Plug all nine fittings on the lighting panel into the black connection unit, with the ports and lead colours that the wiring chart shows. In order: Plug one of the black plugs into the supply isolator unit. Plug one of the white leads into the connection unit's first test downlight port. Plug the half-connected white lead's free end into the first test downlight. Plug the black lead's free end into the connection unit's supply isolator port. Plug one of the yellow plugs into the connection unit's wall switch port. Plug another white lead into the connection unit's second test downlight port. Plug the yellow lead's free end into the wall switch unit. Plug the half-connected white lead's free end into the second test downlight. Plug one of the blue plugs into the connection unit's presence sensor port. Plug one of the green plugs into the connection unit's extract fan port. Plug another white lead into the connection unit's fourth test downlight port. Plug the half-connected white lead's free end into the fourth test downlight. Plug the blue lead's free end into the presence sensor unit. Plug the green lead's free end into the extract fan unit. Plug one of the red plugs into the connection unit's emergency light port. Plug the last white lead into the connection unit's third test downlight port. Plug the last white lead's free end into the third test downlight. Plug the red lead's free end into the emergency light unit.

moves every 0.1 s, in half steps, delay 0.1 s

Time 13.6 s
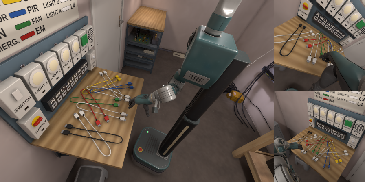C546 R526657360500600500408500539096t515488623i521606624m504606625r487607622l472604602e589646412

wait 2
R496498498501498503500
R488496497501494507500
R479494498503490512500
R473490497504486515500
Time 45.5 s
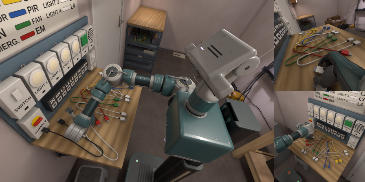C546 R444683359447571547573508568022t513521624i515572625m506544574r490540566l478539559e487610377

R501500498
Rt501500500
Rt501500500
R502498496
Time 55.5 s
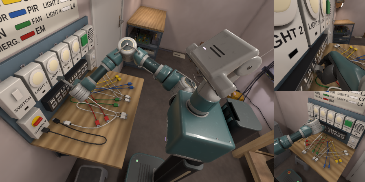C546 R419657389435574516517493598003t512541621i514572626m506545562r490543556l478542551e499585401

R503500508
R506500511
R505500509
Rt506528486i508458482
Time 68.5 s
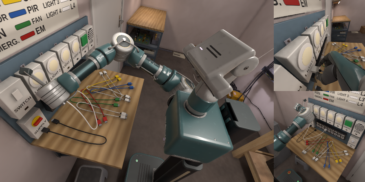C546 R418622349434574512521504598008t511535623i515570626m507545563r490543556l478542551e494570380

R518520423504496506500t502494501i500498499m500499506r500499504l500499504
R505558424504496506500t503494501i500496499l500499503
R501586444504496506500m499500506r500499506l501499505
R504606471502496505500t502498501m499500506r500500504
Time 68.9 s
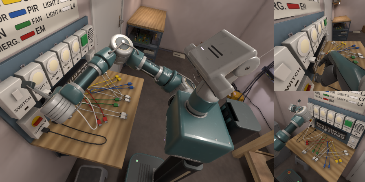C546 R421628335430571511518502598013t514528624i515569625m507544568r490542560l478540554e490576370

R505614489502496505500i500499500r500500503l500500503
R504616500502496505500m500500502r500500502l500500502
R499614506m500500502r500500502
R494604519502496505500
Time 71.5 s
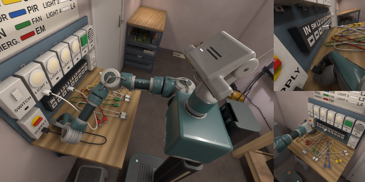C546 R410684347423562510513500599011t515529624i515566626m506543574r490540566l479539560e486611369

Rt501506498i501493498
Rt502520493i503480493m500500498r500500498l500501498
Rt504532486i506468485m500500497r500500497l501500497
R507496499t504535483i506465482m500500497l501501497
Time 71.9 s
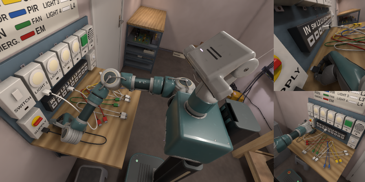C546 R410684347423562510513500599008t515531624i515564625m506543573r490540565l479539559e486611369

R516488494t504535484i507465483m500500497r500500497l501501497
R530474491m500500497r500500497l500500498
R546460489t503527489i504471487m500500497l500500498
R556444496t502520493i503479492m500500497r500500497l500500498
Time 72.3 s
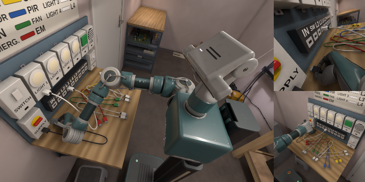C546 R414681346422562510513500599007t515532624i516564625m506543569r490540561l479540555e486607372

R562434507500496500500t503519493m500500497l500501498
R559424524500490500500t504523491i503476490m500500497r500501497l500501498
R550420541502486501500t504527489i505473488m500500497l500501498
R527428549502486501500t504530487i506470486m500500497r500501498
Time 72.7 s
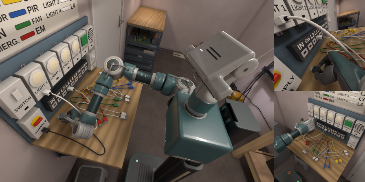C546 R426667348422562506508500600007t515532624i516564625m506543566r490541558l479541553e489594384

R497446542500490500500t505533485i505466484m500501498r500501499l500501499
R475466528500494500500t505532486i505468485r500501499l500501499
R466484513t503524491i504475490m500501499r500501499l500501499
R474494504t502516495i503483494m500501498r499501498l500501499
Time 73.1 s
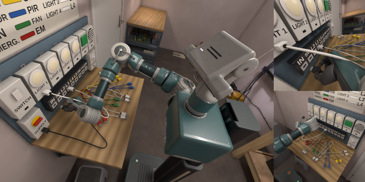C546 R425657356421562501502500600007t515532624i515563625m506544563r490542556l478542551e493588391

Ri503484495m500501499r499501499
hold
Rr500501500l500499500
hold
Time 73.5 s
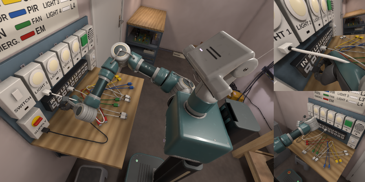C546 R422657357421562501502500600009t515531624i516564625m506545562r490543555l478543550e493588391

hold
hold
hold
hold
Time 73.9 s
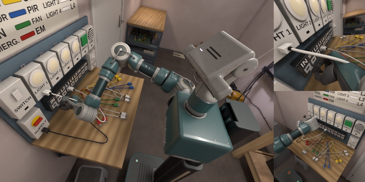C546 R422657357421562501502500600009t515531624i516564625m506545562r490543555l477542550e493588391

R496502498
R490504498t503515496i502485495m500500501
R487506499t503513496i502486496
R490504498500498500500i501487496
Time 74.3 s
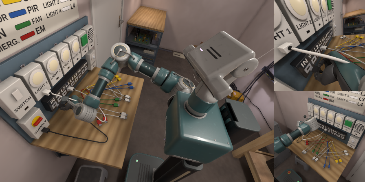C546 R421658357421562502502500600009t515531624i516564625m506545562r490543555l477542550e493589390

R494502498t501512496i501488496
Rt501511497
hold
Ri502489497
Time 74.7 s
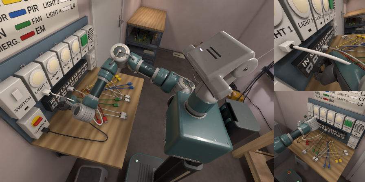C546 R419658357421562501501500600009t516531624i515564625m506545563r490543555l477542550e493589390

hold
hold
hold
hold
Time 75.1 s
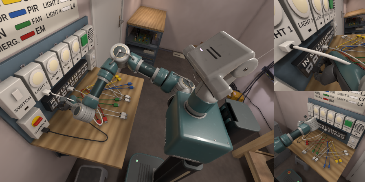C546 R419658357421562501501500600009t516531624i516564625m506545563r490543555l477542550e493589390

hold
Rt500511497
hold
R501498498501502498500
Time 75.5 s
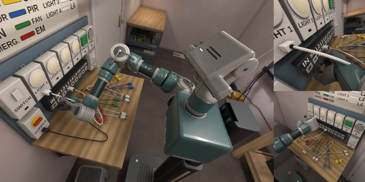C546 R419658357421562501501500600009t516531624i516564625m506545563r490543555l477542550e493589390

R499496497501506494500
R498494495501508492500
R497492492502508490500
R496494494503506493500
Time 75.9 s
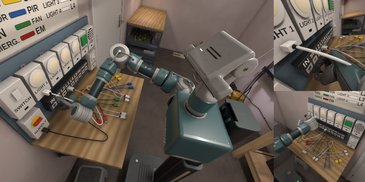C546 R419658357425566505506499600009t515531624i516564625m506545563r490543555l477542550e492589388

R496496498
R496498500
R491498500
R492500499
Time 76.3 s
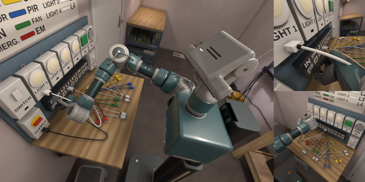C546 R417657357426567507507498600009t515531624i516564625m506545563r490543555l477542550e491589387

R494500499t502512497i502488497
Rt503514496i502486496
Rt503516495i502483494
Rt503519494i503481493
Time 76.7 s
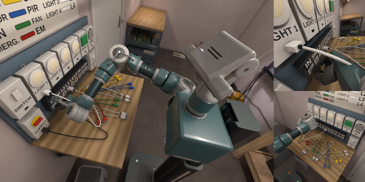C546 R417657357426567507507498600009t514531624i515564625m506545563r490543555l477542550e491589387

Rt504528489i505472488r500500501l501500501
R496498498t506535484i507466484
R493498497i506466483
R487500494t506535484
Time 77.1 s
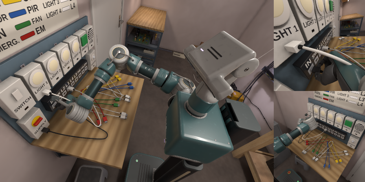C546 R417657357426567507507498600008t514532624i515563625m506545563r490543556l478542551e491589387

R484500491r500500499
R481500488
R477500483
R473502482
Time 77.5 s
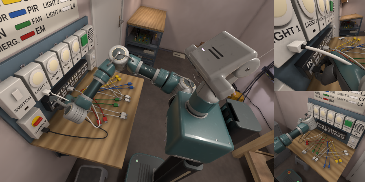C546 R416657356426567508508498600007t514533623i515564625m506545563r490543556l478542551e491590385

R471502481
R474502480
R471502481
R473502482t506529486i508460482
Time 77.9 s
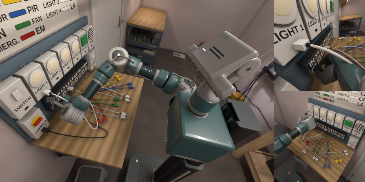C546 R414657355427567509509497600004t512539622i514571626m506545563r490543556l478542551e489591382

R479502489
R490502498
R497502507
R503502512
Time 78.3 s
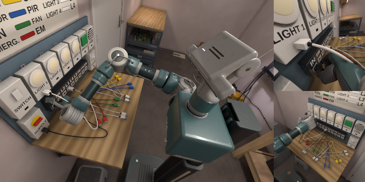C546 R414657355426567508508497600004t512540622i514572626m506545563r490543556l478542551e489590383

R504500511
R503500508t506528485i508459483
Rt506531484i507461483
Ri507463484
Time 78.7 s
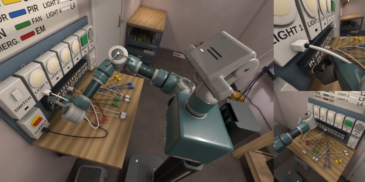C546 R414657356426567507507498600006t513535623i515567625m506545563r490543556l478542551e490590385

Rt505532484
Rt503525490i504472490
R499500497t501509497i501490498
R502498496t501500500i500501500
R514490493t501499500i501502500
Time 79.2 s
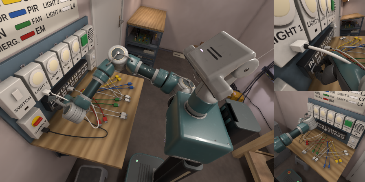C546 R414657356426567507507498600008t513534623i515567626m506545563r490543556l478542551e490590385

R530480491t501499500i501502500
R554462486500502500500t500499500i501502500
R574448480500506500500t500494500i500504500m500499502r500499501l500499501
R592436470501512498500t500492500i499502499m500499505r500499502l500500503e509454500
